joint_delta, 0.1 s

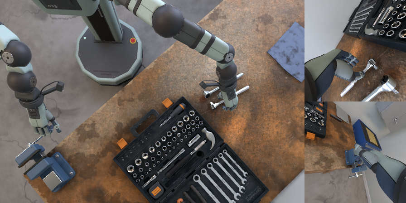R joints 140 -5 55 78 57 -19 -5, 562 26 219, 0 0 -100, 100 0 0, 0, tips 54 80 67, 19 68 88, 4 71 93, -11 66 89. L joints 127 35 -57 72 -40 -5 4, 452 666 55, 2 1 -100, -85 -53 -2, 30, tips 13 -18 105, 18 -60 105, 3 -61 105, -10 -61 102. Torso joints 724. Camera 568 378 984, -11 -1 -99, -6 100 0

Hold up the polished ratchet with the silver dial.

Rt500501499i500501501m500500500r500500500 L503498498504499500499501t500501500i500501500m500501500r500501500
